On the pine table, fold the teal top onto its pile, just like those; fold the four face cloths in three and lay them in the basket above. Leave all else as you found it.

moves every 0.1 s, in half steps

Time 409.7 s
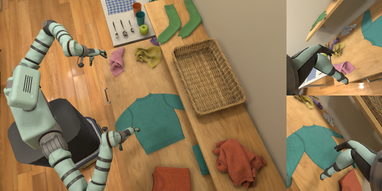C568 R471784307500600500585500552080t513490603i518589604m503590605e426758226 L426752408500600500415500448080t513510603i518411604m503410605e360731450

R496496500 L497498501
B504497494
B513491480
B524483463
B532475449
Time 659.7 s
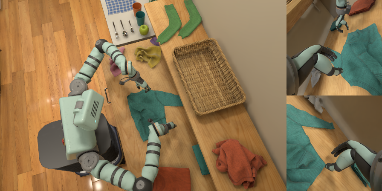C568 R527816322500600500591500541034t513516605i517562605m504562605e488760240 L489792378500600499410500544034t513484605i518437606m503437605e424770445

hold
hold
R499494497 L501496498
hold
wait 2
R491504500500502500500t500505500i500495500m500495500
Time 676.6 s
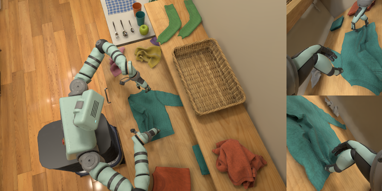C568 R503824315500600500583500556044t512511604i518567606m503568605e483762228 L489792378500600499410500544034t513484605i518437606m503437605e425770445

R501476498
R499478497
R498486499
hold
hold
hold
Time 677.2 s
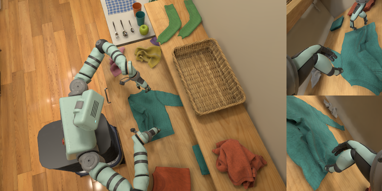C568 R503820315500600500583500556044t512511604i518567606m503568605e482760228 L489792378500600499410500544034t513484605i518437606m503437605e425770445

hold
R510492502500502500500t500505500i500495500m500495500 L515506500500490500500t500505500i500495500m500495500
R522488504500506500500i500497500m500498500 L534514502500480500500
R530488507500508500500t500502500m500498500 L542518504500476500500
R532488508500508500500t500503500i500497500m500498500 L545520503500476500500m500498500
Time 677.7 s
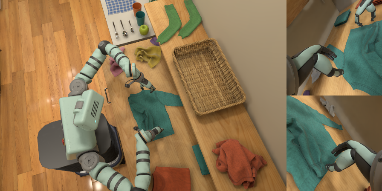C568 R509818316499600500585500553037t513514604i518564606m503565605e483760229 L497796379499600499405500530043t513489605i518433606m503433605e429771443

R532488506501508498500t501509499i499493499m500496499 L547522504501474498500
R532490506501508498500t500502500i500497500m500499500 L547524504501472498500
R534492507500510500500t500499500i500501500e511496520 L548524505501472498500
R534492507500510500500 L550526506501472498500
R534494507499508497500 L548528506501474498500
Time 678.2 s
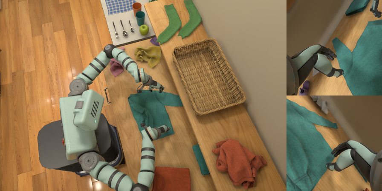C568 R518817318499600500589500545033t513517604i518562606m503563605e485759233 L511803380499600499400500505044t513489605i518432606m503432605e437773437

R532496506499508497500 L546530506501474498500
R530496507500508500500m500499500 L544530505501476498500
R528498506500506500500 L541528506501478498500
R526502505501506498500 L539528507500480500500
R524504505501506498500 L535530505500482500500
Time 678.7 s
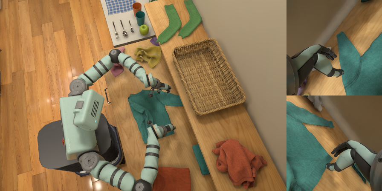C568 R527817319500600500592500539033t513516604i518562606m503562605e487760238 L523813382499600499401499484044t513489605i518432606m503432605e445777431

R522508504500506500500 L533528504501484498500
R520512505500506500500 L529526504501486498500
R516514503 L525526503501486498500
R514516502501502498500 L522522504499488497500
R513516501501504498500 L518520504499492497500
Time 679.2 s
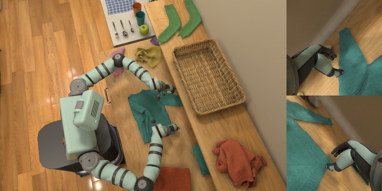C568 R533822320500600500593500536033t513516604i518562606m503562605e489763241 L531820383500600499404500471044t513489605i518432606m503432605e450781425

R510512502 L514518502500494500500
R504506502 L506510501500496500500
hold
hold
hold
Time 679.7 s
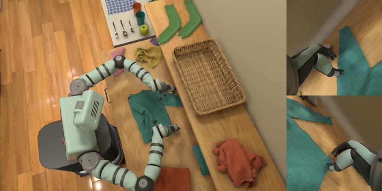C568 R534824321500600501594500535033t513516604i518562606m503562605e490764241 L533823383500600499405500469044t513489605i518432606m503432605e451782424

R496502500 L494504493
R496508500 L491510487
R496512500 L489514486
R496512500 L490516489
R496512500 L493516492
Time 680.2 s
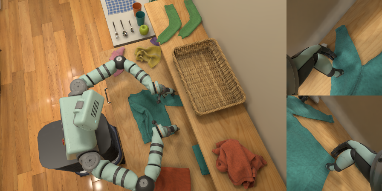C568 R533827321500600500594500535033t513516604i518562606m503562605e491765242 L531827380500600499405500469044t513489605i518432606m503432605e452784423

R497512501 L495514496
R497510501 L496510498
R498508499 L497508501
hold
hold
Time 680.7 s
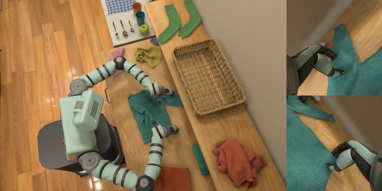C568 R533829321500600501594500535033t513517604i518562606m503562605e491767242 L531829380501600499405500469044t513489605i518432606m503432605e452786423

L498502499
Li499500499
Rt500502501i500497500m500497500 Lt500497500i500503500m500503500
R496502498t500504500i500494500m500495500 L496502500t500495500i500505500m500505500
R494502499m500495500 L492502498
R493502497t500505500i500494500m500495500 L492502498t500495500i500505500m500505500
R493502497i500494500m500495500 L492502498t500496500i500505500m500505500
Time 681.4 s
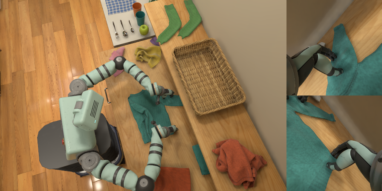C568 R532829321500600500594500535025t512520604i518557606m503557605e491767241 L530829379501600499405500469037t513485605i518436605m503436605e451786423

R493502497t500503500i500494500m500495500 L490502498t500496500i500506500m500505500
R493502497t500504500i500494500m500495500 L490502498t500496500i500506500m500505500
R493502497i500494500m500495500 L492502498t500496500i500506500m500505500e500496500
R492500498t500502501i500493500m500495500 L490502498t500496500i500506500m500505500
R492502498t500502501i500493500m500495500 L490502498t500496500i500506500m500505500
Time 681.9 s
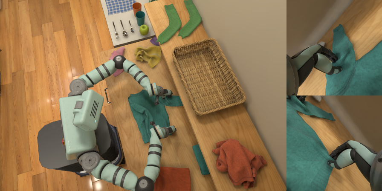C568 R530829320500600501594500535008t513527604i518547606m503549606e491767241 L528829379501600499405500469021t513478604i518444606m503444605e451784424

R492502498t500503501i500493499m500494500 L490502498t500496500i500506499m500505500
R493502497t500504500i500493498m500494500 L490502498t500497500i500507499m500504500
R493502497t500504500m500494499 L492502498t500497500i500506500m500504500
Rt500505500i499497499m500493499 L492500498t500497500m500504500
Rt501505499i499494498m500496498 L491500496t500497500i500505500m500504500
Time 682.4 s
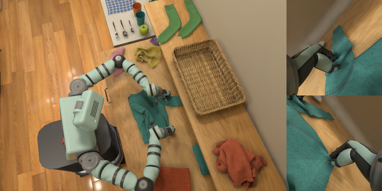C568 R529829319500600501594500535001t512530605i519544606m503544607e490766240 L526829378501600499405500469008t513472604i518452606m504451605e450784425

Rt501513496i498488496m501494497 Lt500497500i500506499m500504500
Rt502520492i498483493m501491495 Lt500497500i500506499m500504500
Rt503521491i497482492 Lt500496500i500506499m500504500
L497502501m500505500
Lt500494500i499506498m500505500
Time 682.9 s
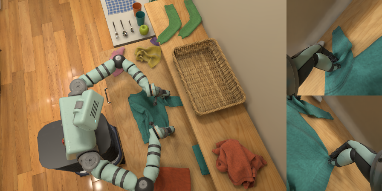C568 R529829319500600501594500535000t512531605i519543606m502543606e490766240 L526829378500600499405500469001t513471605i519457606m503456605e450784425

Lt500499500i499502500m500505500
Lt500494498i499505498m500502499
Lt501486496i499511496m500504498
Lt502478492i498514494m501506496
Lt502476491i498515493m501507496
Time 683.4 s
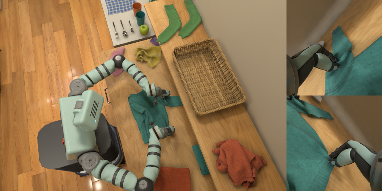C568 R529829319500600501594500535000t513530605i519543606m502543606e490766240 L526829378500600499405500469000t513471605i519459605m503458606e450784425

Lm501508496
L498502499
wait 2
R496500498 L498496499
R496496498 L496488500
R496492500 L494482499
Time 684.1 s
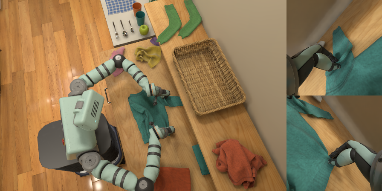C568 R529829319500600500594500535000t513530605i519543606m502543606e490766240 L525828378500600499405500469000t512470605i517458606m505458606e450784425

R496490500m502491495 L495478497
R495488497 L495478497
R496490498t502522491 L494480499
R497494501e502494510
hold
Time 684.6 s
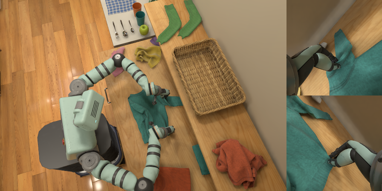C568 R529827319500600501594500535000t513530605i519542606m502541605e490765240 L525824378500600499405500469000t512470605i517458606m505458606e450781426

hold
L498496499
hold
hold
L497498501
L497496501
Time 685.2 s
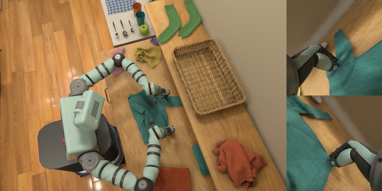C568 R529827319500600501594500535000t513530605i519542606m502541605e490764240 L525824378500600499405500469000t512470605i517458606m505458606e450781426

R496494500502500496500 L494486499
R494490499503500493500 L488476497500502500500
R495490497503500493500 L486472496500504500500
R493490497502500492500 L485470495
R492490498502500490500 L483472494500502500500
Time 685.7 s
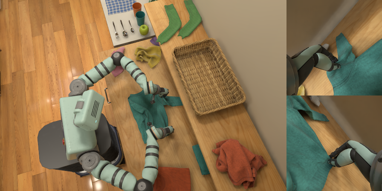C568 R528825319507600503594493535000t513530605i519542606m502541605e489764238 L522818377500600499404500471000t512470605i517458606m505458606e449778427

R492490498505500489500 L481474493
R492492498505500489500 L477474492500504500500
R492492498503500488500 L476474491
R493492497503500488500 L471476491500502500500
R491492496505500489500 L467478489500502500500
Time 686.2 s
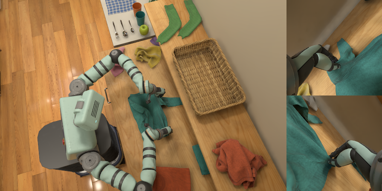C568 R527824318517598507592481534000t513530605i519542605m502540605e488765235 L516812375501600499404500473000t512470605i517458606m505458606e447774428

R488492497505500489500 L465480486499504502500
R488494497503500488500m502493497 L463482485
R488496497503500488500 L462488487500502500500
R486496496505500489500 L462494487
R486498496505500489500t502522491 L460502486500504500500
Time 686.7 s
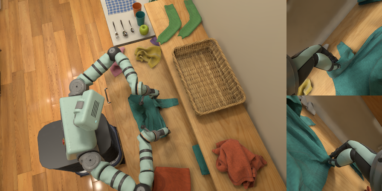C568 R524823317528595511590470533000t513530605i519542605m502540605e487767233 L506809371501600499403501476000t512470605i517458606m505458606e444770430

R486502496503500488500 L460508486501504498500
R486504496503500488500 L464512488502504496500
R486504496504500491500 L466514489
R488504497503500493500 L469514490501502498500
R488502497503500493500 L474516490501504498500
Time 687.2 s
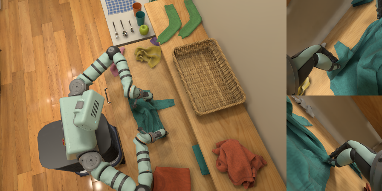C568 R521825317536592514586461532000t512530605i519542605m502540605e487770231 L497814368504600500402504479000t512470605i517457606m505458606e443770432

R490504498503500495500 L477518492
R492504498503500495500 L481520493498502499500
R492506498 L483522494499502497500
R493506497500500496500 L485522495501504498500
R495504497 L487522494
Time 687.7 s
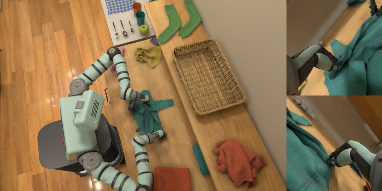C568 R520827316541590515584457532000t512531605i519542605m502540605e487772231 L493820366505600500402505482000t512470605i517457606m505458606e443773433

R495504497501500498500 L489518495500502500500
L492510498
hold
R497498501
L498496499
hold
R496498498499500502500t502520493i497486494m502495497 Lt502479492i499514494m499506497
